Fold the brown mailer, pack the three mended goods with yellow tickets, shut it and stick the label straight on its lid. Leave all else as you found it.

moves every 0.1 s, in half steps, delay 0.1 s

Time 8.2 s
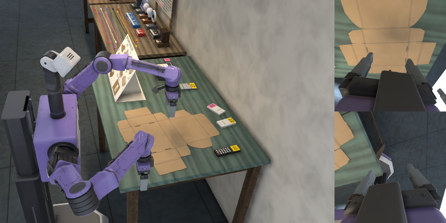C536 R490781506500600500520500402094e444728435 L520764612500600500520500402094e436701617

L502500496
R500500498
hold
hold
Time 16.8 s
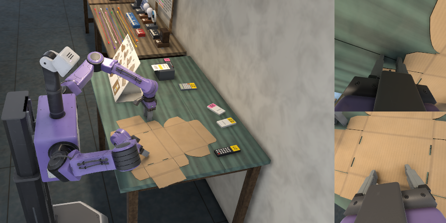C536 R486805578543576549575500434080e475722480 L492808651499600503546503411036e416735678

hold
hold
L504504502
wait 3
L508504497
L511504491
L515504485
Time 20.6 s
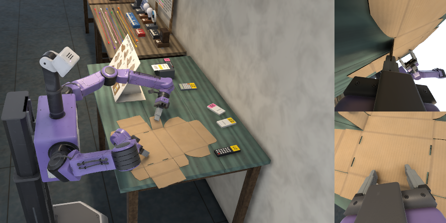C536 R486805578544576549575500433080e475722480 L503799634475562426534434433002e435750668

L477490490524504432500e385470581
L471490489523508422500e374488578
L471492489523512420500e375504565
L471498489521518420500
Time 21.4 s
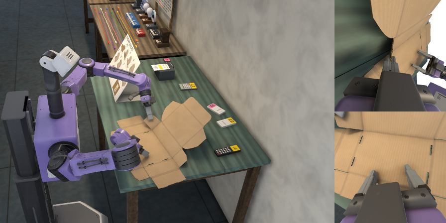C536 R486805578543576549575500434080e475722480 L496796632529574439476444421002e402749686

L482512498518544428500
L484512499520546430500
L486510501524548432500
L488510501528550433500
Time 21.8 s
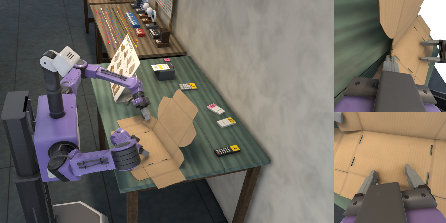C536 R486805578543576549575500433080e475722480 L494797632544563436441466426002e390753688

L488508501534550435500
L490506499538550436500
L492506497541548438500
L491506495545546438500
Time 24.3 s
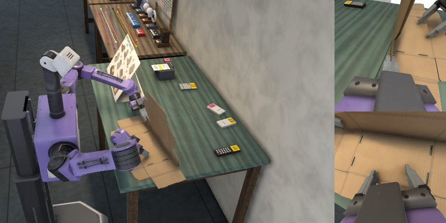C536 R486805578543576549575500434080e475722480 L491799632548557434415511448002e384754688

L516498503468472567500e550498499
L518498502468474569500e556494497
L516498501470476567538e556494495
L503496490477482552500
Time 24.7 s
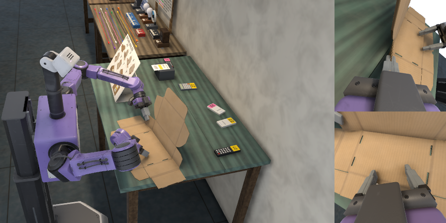C536 R486805578543576549575500434080e475722480 L494798633536561430427471438005e391754688

L486494477485488533500
L467490471491488517500
L459490466497484506500
L464486459498478502500
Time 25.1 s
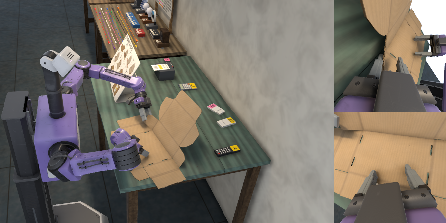C536 R486805578543576549575500434080e475722480 L491797629530561427440453436040e394753687

L475484448500474500500
L496482438500472500500
L516486432500472500500
L532492433498472500500
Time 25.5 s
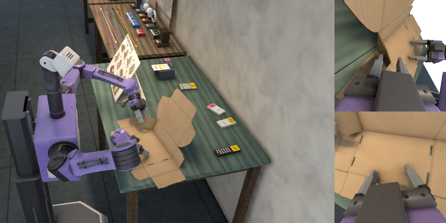C536 R486805578543576549575500434080e475722480 L487794621540562432450453427040e387753688

L542500436498474500500
L549510441498476500500
L554518449500482500500
L559526461500488500500
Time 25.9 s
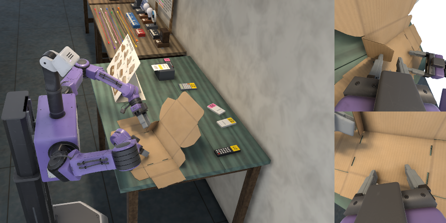C536 R486805578543576549575500434080e475722480 L494794611549561438461452421040e394751687

L560530475
L547524486
hold
hold
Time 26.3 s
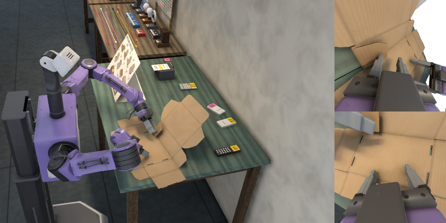C536 R486805578543576549575500434080e475722480 L502798606551562440464452420040e404750685

hold
hold
L481486510480500518500e480516506
L458470520463500533500
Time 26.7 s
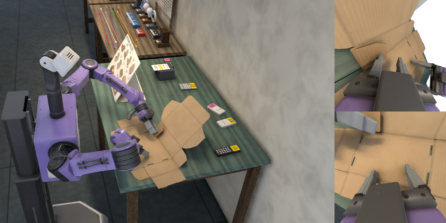C536 R486805578543576549575500434080e475722480 L502798606552561440464452420040e406750685

L440460544461510538500
L433460562472520529500
L441462578487528517500
R500514502 L453456581503528514500
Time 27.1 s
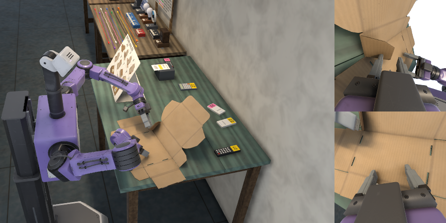C536 R486805578543576549575500434080e475722480 L493793613538558428471433431040e398752687

R500498502 L470430563522514520500
R498480500494496503460 L485408535543498528540
R487476489482478502460e480470484 L504416496557482535500
R474476474470456501460 L516442460568474538500
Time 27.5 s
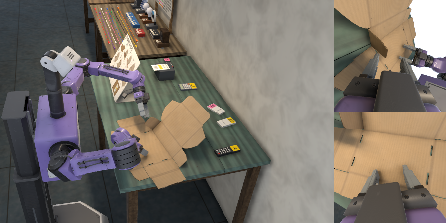C536 R486804579542577548576500435053e475721480 L489782622526569433473438426076e394750687

R463486463460438502460 L528480431572470540500e635408442
R458492460454428504500 L538510412574470540500
R458496460452426504500e487484485 L544528404574470540500
R456496460452426504500e495496492 L543540402570472538500
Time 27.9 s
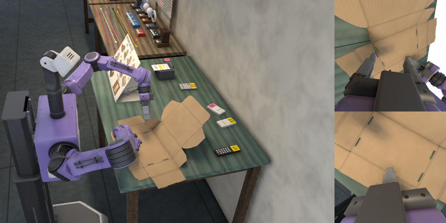C536 R480802573527587541592489463000e471716476 L493778612515593468497468405080e413736680

R454496460452426504500e502504500 L538560410557476529500
R452496458450424505500e505502512 L535584423540484518500
R444496457450424505500e506500520 L529608439521492510500
R438500457450426505500 L524618454
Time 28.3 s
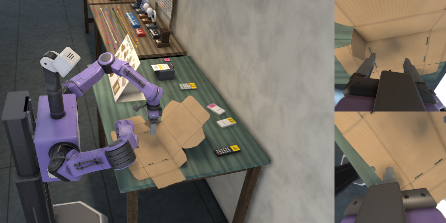C536 R473801566512596525599486506000e470715476 L499788598501600499512498401080e436724658

R430518456456436504500 L515608469
R432534460466448503500 L510590479
R449544470478466502500 L503570488e516536497
R472542482 L502558496e510532503
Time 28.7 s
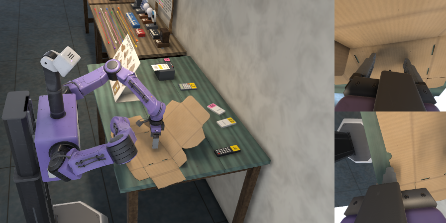C536 R463804560505600506591493541000e471714481 L502804593499600501513501401080e444730650

R489530493 L500540498
hold
hold
hold
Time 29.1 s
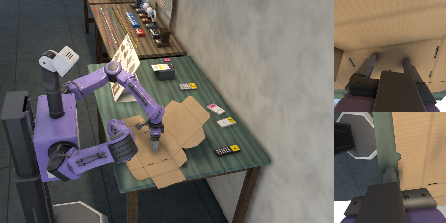C536 R460808559505600503589495546000e472715484 L502807592500600500513500401079e445733650

R509504505500502500500
R515502511500504500500
R523502514
R528502516
R523502512
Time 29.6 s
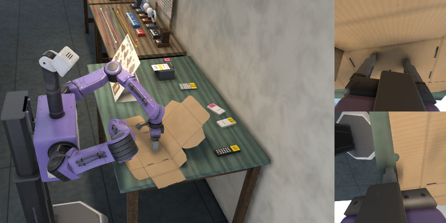C536 R461808560505600502589495545000e472715485 L502807592501600500513500401079e445733650

R517498509e504506500
R512484505e497500494
R512468505e493494489
R517458509
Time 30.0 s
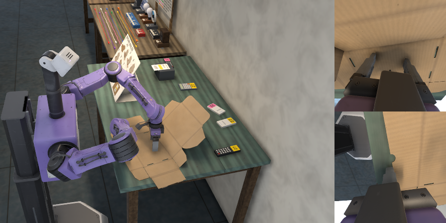C536 R463807560504600502589495545000e473716485 L502807592501600500513500401079e445733650

R523452510
R529454513
R529454513
R517458509
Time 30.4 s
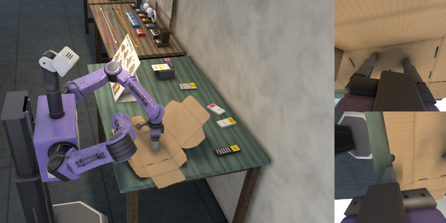C536 R465800561504600502589496545000e471714483 L502807592501600500513500401079e445733650

R500466498
R482496484503500494500
R473532472505500490500e494500480
R481564472507500487500e505512490
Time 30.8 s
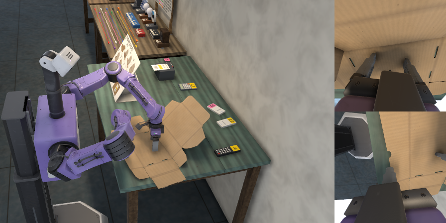C536 R464796561506600503589494545000e469711482 L502807592500600500513500401079e445733650

R498574480507500487500e514522499
R515560493
R528532503
R537492513
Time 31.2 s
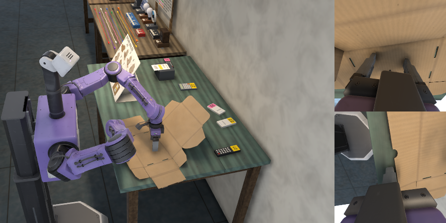C536 R463806558512599506589486544000e470714481 L502807592500600500513500401079e445733650

R544460518
R554442523502500500500
R567440530506500501500 L500526502500500502500
R575448533509500505500e506514481
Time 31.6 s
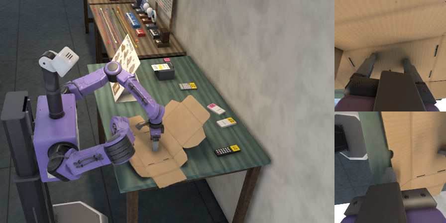C536 R468800559511599506589487545000e470713480 L502807592501600500513500401080e445733650

R585456532513502509500 L498526502
R589474530517502507500
R589494530520502502500
R581510533524502496500
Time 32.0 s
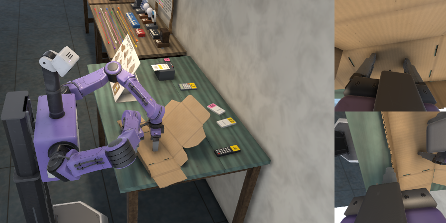C536 R479793564507599513589488544000e471716477 L502807592501600500513500401080e445733650

R573522536523504492500
R555524527
R534518517510502495500
R517508509
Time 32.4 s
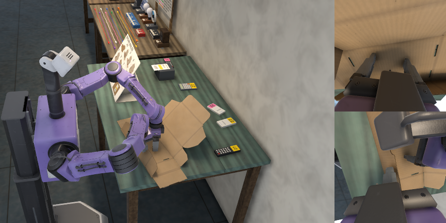C536 R489796569510597523589481541000e474721476 L502807592501600500513500401080e445733650

hold
hold
R490488479493520513500e491490491
R474478454484538526500e482478484
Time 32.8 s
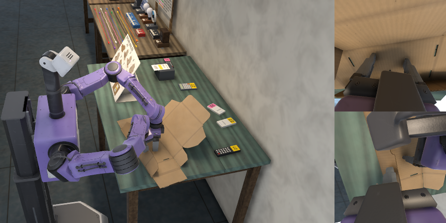C536 R490796569510596524589480540000e474722476 L502807592501600500513500401080e445733650

R462476435481556536500
R460482431480562540500
R464490437482568540500
R467498443479568538500
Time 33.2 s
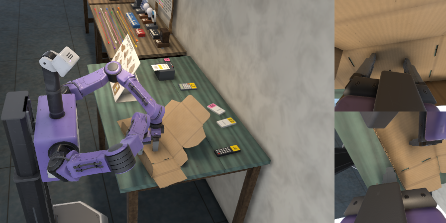C536 R484793560498599515599500514000e471718473 L502807592501600500513500401080e445733650

R471504446477570536500e483480489
R475508448475570534500e486484495
R483512447470570529500e488484499
R493512444468568525500
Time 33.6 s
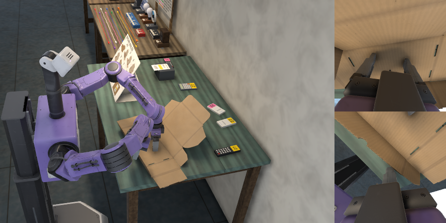C536 R479793551483598507595518476000e468715471 L502807592501600500513500401080e445733650

R503514442464568521500
R511514439462568520500
R515516438462566520500
R517514438462566520500
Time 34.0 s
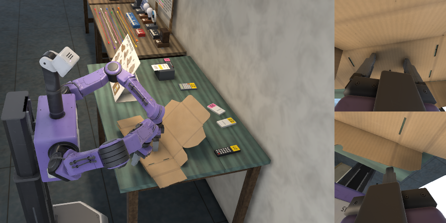C536 R479795542472596497577520439000e466711471 L502807592501600500513500401080e445733650

R517514438462566520500e497488514
R515514440461564518500e499492514
R512512457471546513500
hold
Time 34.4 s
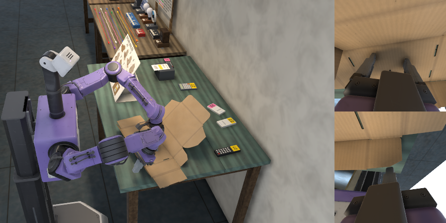C536 R481797532460591490548511413000e465709474 L502807592501600500513500401080e445733650

hold
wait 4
R504502502
R506502503
hold
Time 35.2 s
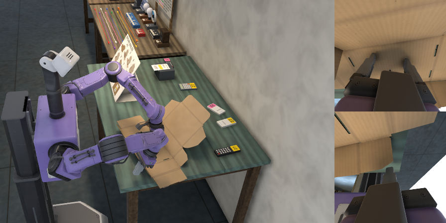C536 R481798530457590488541508409000e465709475 L502807592501600500513500401080e445733650

hold
hold
hold
R525500514502500500500
R549498526506500497500
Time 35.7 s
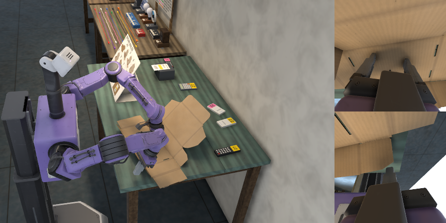C536 R482798530457590488541508409000e465709475 L502807592501600500513500401080e445733650

R566494538510502495500
R570492544515502491500
R565492550519504488500
R560496559521504488500e517518511
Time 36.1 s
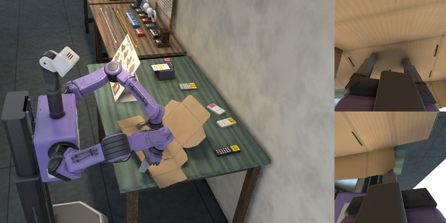C536 R489796535459591492541511409000e467710478 L502807592501600500513500401080e445733650

R548498570521504488500e517518513
R539498577521504488500
R529502580523504486500
R521508578523504486500
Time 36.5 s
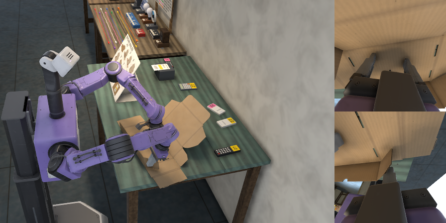C536 R497795544465594503540518410000e470713481 L502807592501600500513500401080e445733650

R509514578523504486500
R493518573521504488500
R472522565
R453524552512502495500
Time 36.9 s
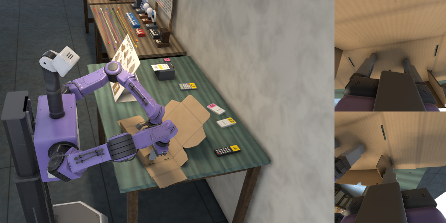C536 R499796556473595515540526412000e471714483 L502807592501600500513500401080e445733650

R439524540e496494504
R436524528e494492501
R451518516e496494500
R479508508e498498500
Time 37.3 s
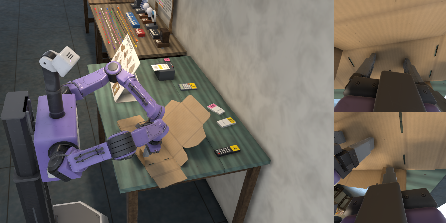C536 R490800564475595520540529413000e471713485 L502807592501600500513500401080e445733650

R527494492e503506494
R566482474498500502500e507514489
R582474448492498505500e507514487
R576472429485498509500e505510486
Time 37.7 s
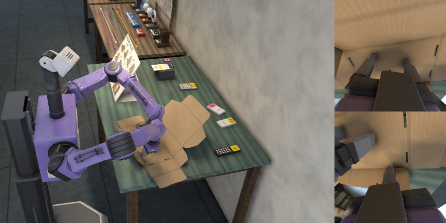C536 R491800563475595520540529413000e471713484 L502807592501600500513500401080e445733650

R559478418487498513500
R543486420493498513500
R527494441
R515498467501500506500
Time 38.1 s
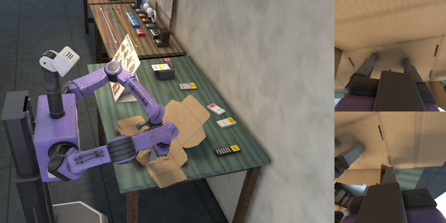C536 R501796551470594514539526412000e471715480 L502807592501600500513500401080e445733650

hold
R504502498498500502500
hold
hold
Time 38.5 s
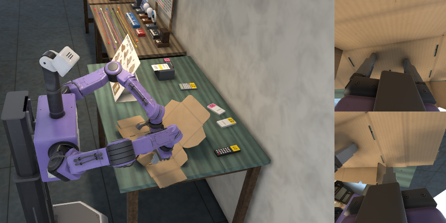C536 R502795547468593515539527412000e471716478 L502807592501600500513500401080e445733650

hold
R536506499522502502500
R570510494545506504500
R599514489565508504500
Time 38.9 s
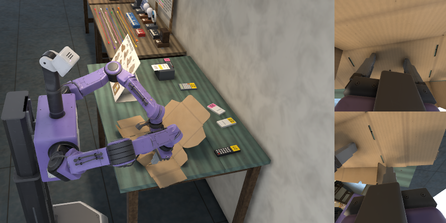C536 R503795547467593516539528412000e471716477 L502807592501600500513500401080e445733650

R611516486571510504500
R616518490566512500500
R620520495560518499500
R629522510544526494500e527580510
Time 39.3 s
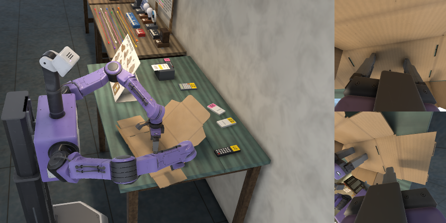C536 R519797545467581548534558426000e475730468 L502807592501600500513500401080e445733650

R639526522525536490500
R644528535513542487500
R639528546507544487500
R598524563503536490500
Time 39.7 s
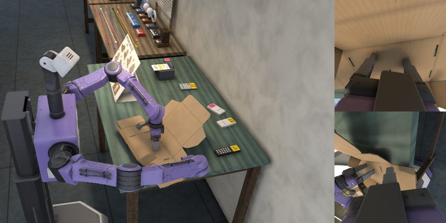C536 R539800547479571567526570434000e479741472 L502807592501600500513500401080e445733650

R547516580501526492500
R493506573
R455498552500502498500
R434486524500492500500
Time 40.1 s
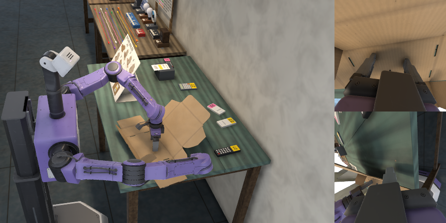C536 R550803557493571571518570431000e482743481 L502807592501600500513500401080e445733650

R426476507500484500500
R423470513500478500500
R423468519500476500500e485476471
R422476531500474502500
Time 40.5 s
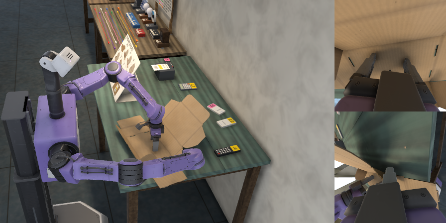C536 R539799559490570570522570433000e479737475 L502807592501600500513500401080e445733650

R423482541500474502500
R426490549498474502500
R430496552498474500500
R443506559500478500500
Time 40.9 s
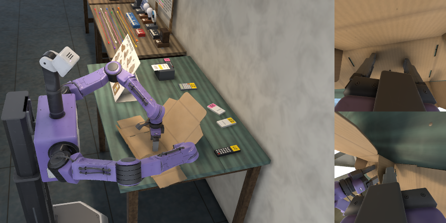C536 R527795565481570568531570436000e478734473 L502807592501600500513500401080e445733650

R458514568500484502500
R479522576
R495528577500496502500
R503524558
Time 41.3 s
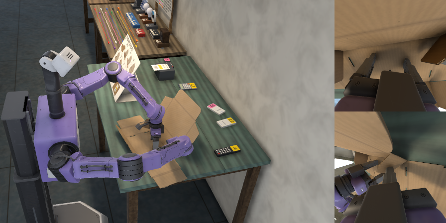C536 R519797575474571566537570440000e480734479 L502807592501600500513500401080e445733650

hold
hold
hold
hold
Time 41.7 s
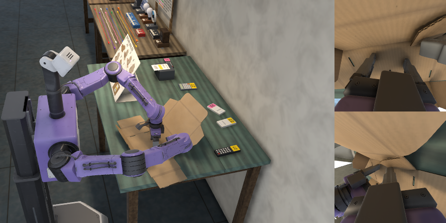C536 R519799582473570566538570440000e481736485 L502807592501600500513500401080e445733650

R503492468
R506480435500502500500
R524476411500510500500
R544478408500514500500
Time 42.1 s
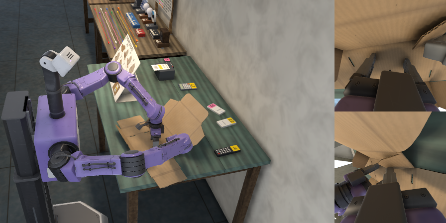C536 R519798578474570566538570440000e481735482 L502807592501600500513500401080e445733650

R557478425498510496500e488498459
R561472442495498490500 L498522502
R547452464490474481500 L498506502
R530436477486454473540 L498482502
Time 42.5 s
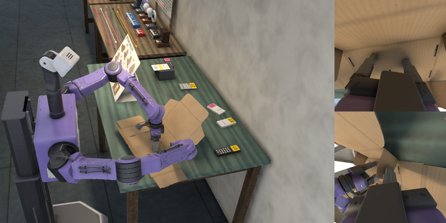C536 R526794565478571567536569438000e478733474 L502807592501600500513500401080e445733650

R513426489483438467540 L492440505e484470505
R501428492481432466540 L484394505500500500460e473450510
R491440495481428466540 L471368509500500500460e461438516
R486458495481428466540 L455370514498496504460e454438522
